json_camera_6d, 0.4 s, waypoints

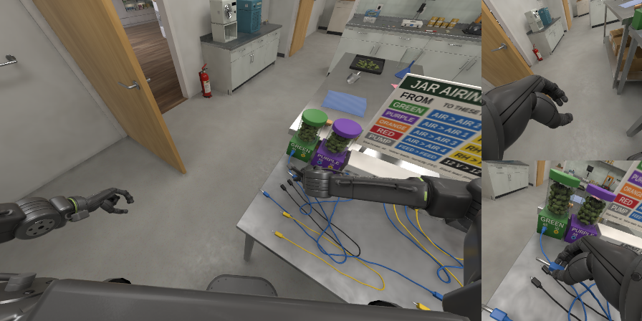R 222 67 631, -27 39 88, 71 -54 45, 9, tips 13 29 105, 19 50 105, 6 50 105, -9 36 47, -19 36 43. L -382 152 538, 37 59 71, 2 77 -64, 21, tips 12 -22 105, 20 -56 105, 6 -56 105, -8 -33 56, -18 -33 50. Base. Head 4 50. Camera 651, 0 -64 -77
{"right": {"position": [0.222, 0.067, 0.631], "rotation": [-0.650, -0.748, 0.133, 0.712, -0.538, 0.451], "gripper": 0.009, "thumb": [0.013, 0.029, 0.105], "index": [0.019, 0.050, 0.105], "middle": [0.006, 0.050, 0.105], "ring": [-0.009, 0.036, 0.047], "little": [-0.019, 0.036, 0.043]}, "left": {"position": [-0.382, 0.152, 0.538], "rotation": [0.927, -0.252, -0.277, 0.016, 0.767, -0.642], "gripper": 0.021, "thumb": [0.012, -0.022, 0.105], "index": [0.020, -0.056, 0.105], "middle": [0.006, -0.056, 0.105], "ring": [-0.008, -0.033, 0.056], "little": [-0.018, -0.033, 0.050]}, "base": [0.000, 0.000, 0.000], "head": [0.068, 0.873]}

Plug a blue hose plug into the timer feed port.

{"right": {"position": [0.352, 0.112, 0.607], "rotation": [-0.351, -0.900, 0.258, 0.925, -0.290, 0.246], "gripper": 0.000, "thumb": [0.017, 0.057, 0.091], "index": [0.017, 0.035, 0.099], "middle": [0.005, 0.038, 0.098], "ring": [-0.009, 0.036, 0.047], "little": [-0.018, 0.035, 0.043]}, "left": {"position": [-0.382, 0.152, 0.539], "rotation": [0.927, -0.260, -0.271, 0.026, 0.764, -0.644], "gripper": 0.021, "thumb": [0.012, -0.022, 0.105], "index": [0.020, -0.056, 0.105], "middle": [0.005, -0.057, 0.105], "ring": [-0.008, -0.033, 0.056], "little": [-0.017, -0.033, 0.049]}, "base": [0.000, 0.000, 0.001], "head": [0.068, 0.873]}
